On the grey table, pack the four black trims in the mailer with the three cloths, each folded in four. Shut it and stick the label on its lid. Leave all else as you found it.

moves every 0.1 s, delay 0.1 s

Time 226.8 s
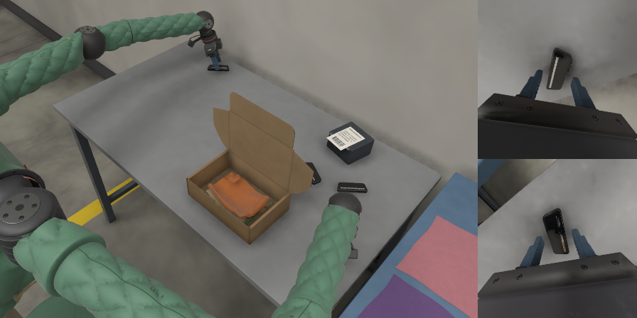C546 R567760404500600500411500455056e504676296 L481760651525597498508500600057e368686573

R498504500 L499504497
hold
hold
hold
R499498500500501500495 L498499498500500500495
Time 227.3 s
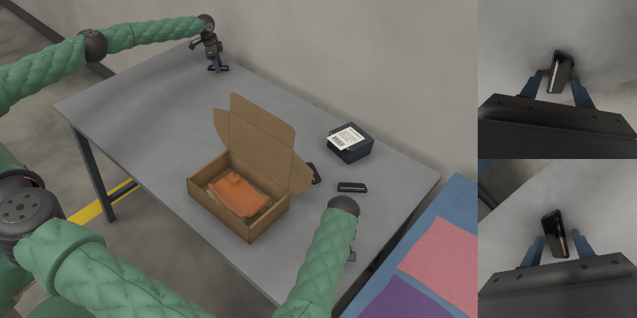C546 R567762403500600500411500455056e504677296 L481761651526597498508500600057e369687572

hold
hold
R499498500499500500495 L496497499500500499495
hold
R498498500500500499495 L497498499500500500495
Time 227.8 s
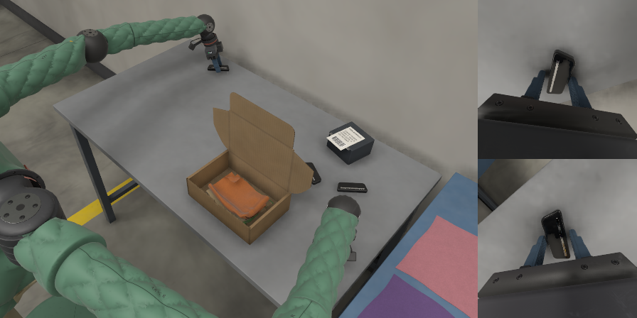C546 R567762404500600499410499456046e505677296 L481761651526597498508500600047e368687573

hold
R499498500500500500495 L498498497501500500495
R499498500
R498498500500500500495 L497498499500500500495
hold
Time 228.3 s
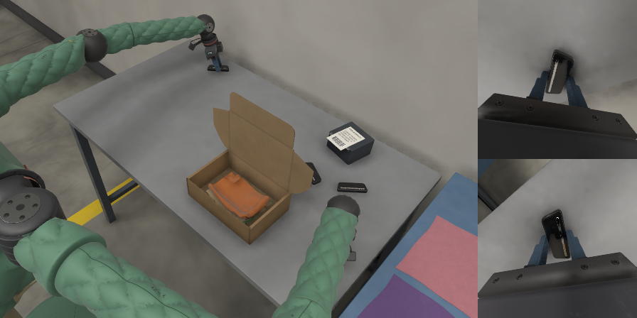C546 R567762404500600500410500456036e505677296 L481761651526597498508500600036e368687572

R499498500500500500495
hold
L497498499500500500495
hold
L497498498
hold
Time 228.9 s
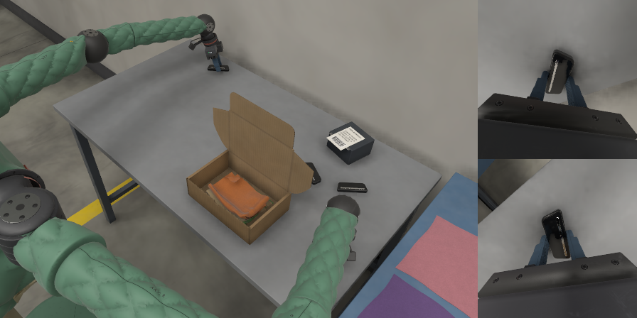C546 R567762404500600500410500456035e505677296 L481761651526597498508500600035e369687572

R499496500 L497497498
R499489500 L495490499e515499491
R498480500 L493481500
R498470500 L490469499500499499500
R498466499500502500500 L488463494500498500500
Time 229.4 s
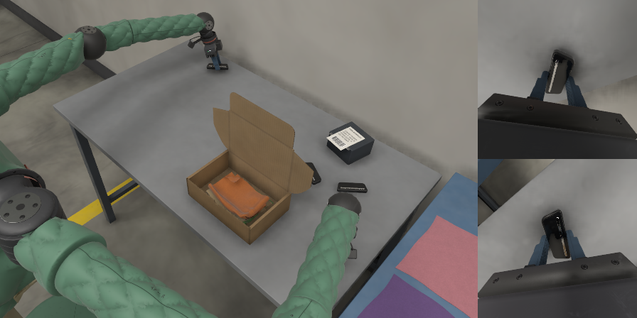C546 R567757404500600500410500456035e504675295 L480756651526597498508500600035e363681576

R498471499500505500500 L486465485500497500500
R498479500500506500500 L486471475500496501500e478481511
R498486500500506500500 L485476469500495501500e477481510
R498489500500506500500 L485480465499496501500e478485508
R498490500500506500500 L485484463499496501500e480488506
